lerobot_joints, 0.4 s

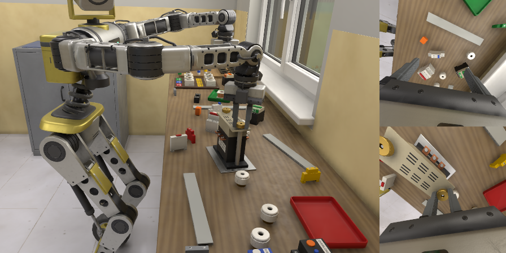R joints 94 32 -93 65 94 -91 139, 563 -221 157, 0 0 -100, 96 -27 0, 25. L joints 104 44 -94 83 99 -97 -33, 506 249 225, 0 0 -100, 95 31 0, 110. Torso joints 370. Base. Camera 480 -1080 502, -8 92 -39, 99 10 3
{"right_j1.pos": 94.2, "right_j2.pos": 31.9, "right_j3.pos": -93.3, "right_j4.pos": 65.4, "right_j5.pos": 93.7, "right_j6.pos": -90.7, "right_j7.pos": 139.1, "right_grip.pos": 23, "left_j1.pos": 103.6, "left_j2.pos": 43.9, "left_j3.pos": -93.7, "left_j4.pos": 82.9, "left_j5.pos": 99.0, "left_j6.pos": -97.0, "left_j7.pos": -32.5, "left_grip.pos": 100, "t1.pos": 370.2, "forward.pos": 0.0, "left.pos": 0.0, "turn_left.pos": 0.0}

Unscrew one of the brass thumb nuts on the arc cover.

{"right_j1.pos": 94.3, "right_j2.pos": 31.9, "right_j3.pos": -93.1, "right_j4.pos": 65.5, "right_j5.pos": 93.5, "right_j6.pos": -90.9, "right_j7.pos": 87.5, "right_grip.pos": 0, "left_j1.pos": 103.8, "left_j2.pos": 43.8, "left_j3.pos": -93.7, "left_j4.pos": 82.8, "left_j5.pos": 99.1, "left_j6.pos": -97.2, "left_j7.pos": -32.6, "left_grip.pos": 100, "t1.pos": 368.3, "forward.pos": 0.0, "left.pos": -0.1, "turn_left.pos": 0.0}
